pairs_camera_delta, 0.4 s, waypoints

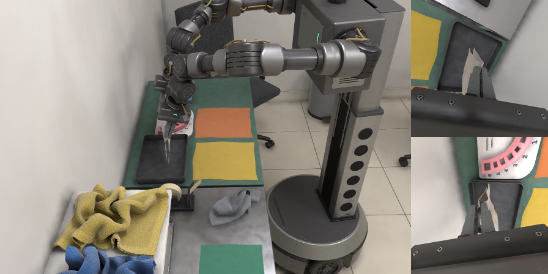R -171 -129 1611, -29 78 56, 94 13 30, 8. L -138 -10 1462, -28 78 56, -95 -13 -30, 2. Base. Camera 1096, -5 -78 -63

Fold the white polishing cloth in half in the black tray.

R: position x=-31 y=+16 z=-14 rotation rx=+0.0 ry=+1.3 rz=+8.5 grip=-8 | L: position x=-53 y=+18 z=-15 rotation rx=-0.6 ry=+1.3 rz=+8.6 grip=-2 | base forward=+0 left=+0 turn_left=+0.0
